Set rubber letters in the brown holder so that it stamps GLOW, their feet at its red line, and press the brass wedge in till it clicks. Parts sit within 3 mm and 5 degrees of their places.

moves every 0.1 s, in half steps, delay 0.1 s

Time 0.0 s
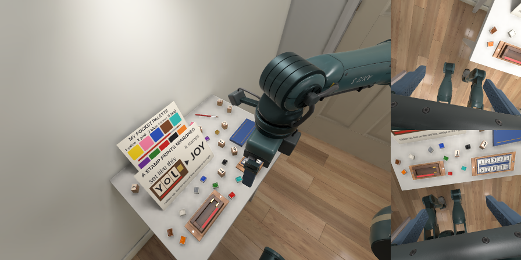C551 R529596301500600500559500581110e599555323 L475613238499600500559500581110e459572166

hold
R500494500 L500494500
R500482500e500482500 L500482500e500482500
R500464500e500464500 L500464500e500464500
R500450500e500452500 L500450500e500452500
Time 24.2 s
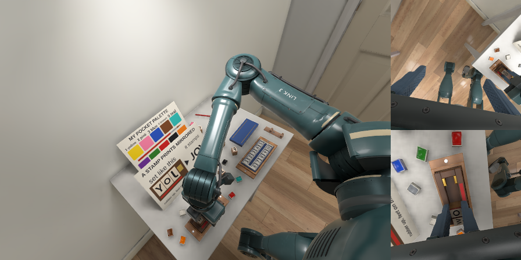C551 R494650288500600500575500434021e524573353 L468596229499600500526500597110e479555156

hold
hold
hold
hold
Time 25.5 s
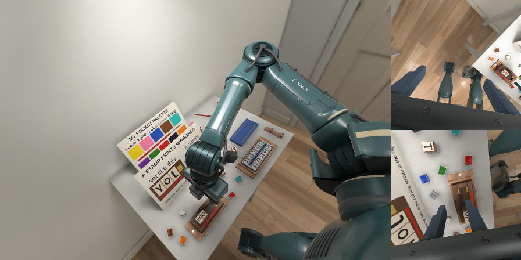C551 R498638301500600500575500434037e539569362 L468596229499600500526500597110e479555156

R535498631502498499500
R535502631502498499503
R535510631
R533522628503498501500
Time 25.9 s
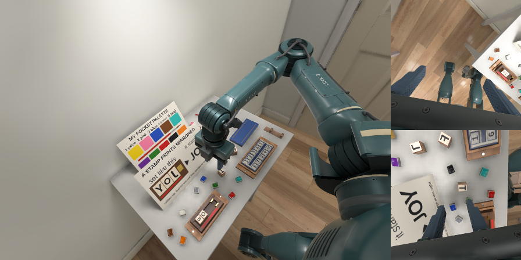C551 R505637327500600499576500435040e565575371 L468596229499600500526500597110e479554156

R529534614
R523538595502498499500
R517534567
R510524542
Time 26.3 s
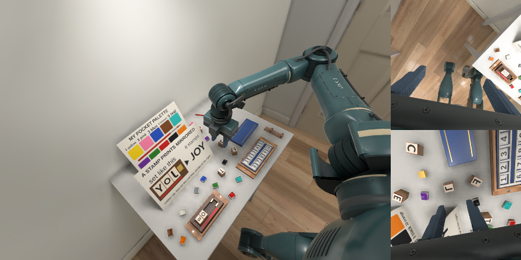C551 R512644352500600499577500436040e585582372 L468596229499600500526500597110e479554156

R506512517
hold
R500500500
hold
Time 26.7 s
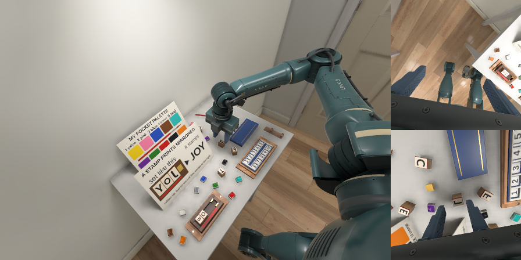C551 R513646356500600500577500436040e586583372 L468596229499600500526500597110e479554156

hold
R501508497
R502516495500498500500
R504524494
R503528497
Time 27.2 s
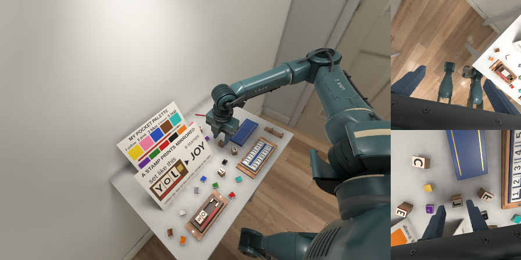C551 R514649355500600500578500437040e585583372 L468596229499600500526500597110e479554156

R501528497
R500522500
R500512500
hold
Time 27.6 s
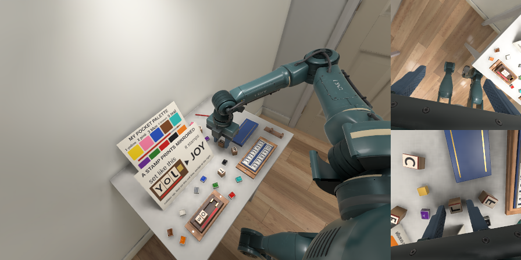C551 R514653355500600500578500437040e585583372 L468596229499600500526500597110e479554156

R500500500
R500500500500500500460
hold
hold
hold
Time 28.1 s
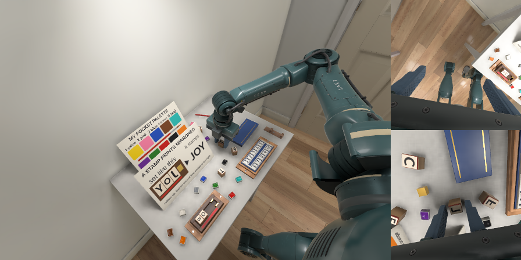C551 R514654355500600500578500437025e585583372 L468596229499600500526500597110e479554156

hold
hold
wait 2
R500486500
R498468496500496500500
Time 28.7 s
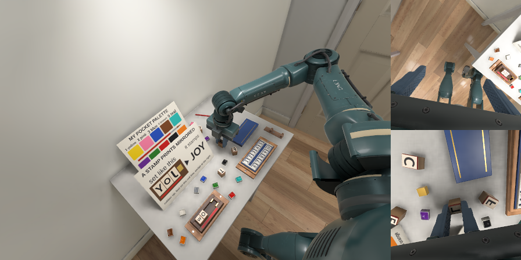C551 R514653355500600500578500437021e585583372 L468596229499600500526500597110e479554156

R494442483500476500500
R492420467500452500500
R488402448500428500500
R485392437500414500500e463470501
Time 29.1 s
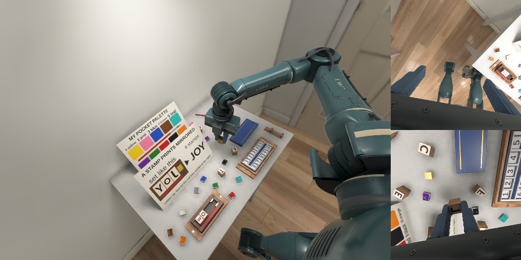C551 R513640350500600500590500456021e585582372 L468596229499600500526500597110e479554156

R483388433500406500500e452456500
R483388433500404500500
R483398433500404500500
R485414432500406500500
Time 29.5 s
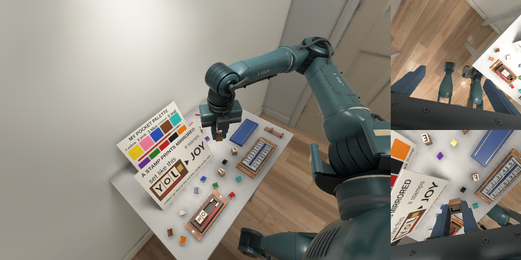C551 R508615335499600500595500530021e573572372 L468596229499600500526500597110e479554156

R483440433499406498500
R483462433500406500500
R482482431500404500500e444468483
R484496430500404500500e446472483
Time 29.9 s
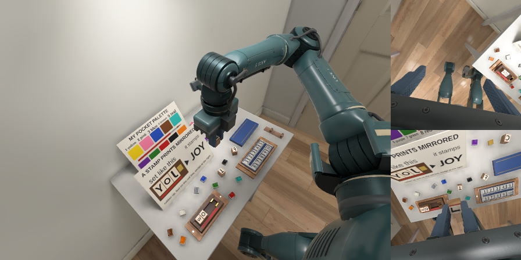C551 R505605323500600500562500578021e563566370 L468596229499600500526500597110e479554156

R483504433500404500500e443478480
R483510433498406501500e443488480
R483534433498406501500e440498479
R483562433498408501500
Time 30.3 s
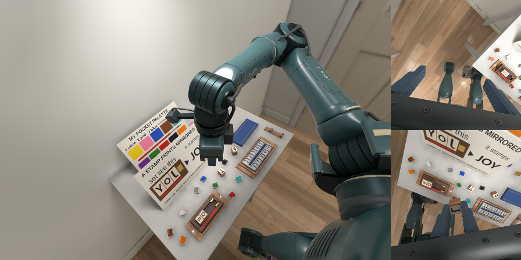C551 R501608307500600500490500600021e548561364 L468596229499600500526500597110e479554156

R486592440500416500500
R488612448500426500500
R491612456498436501500e447542480
R492598462498448501500
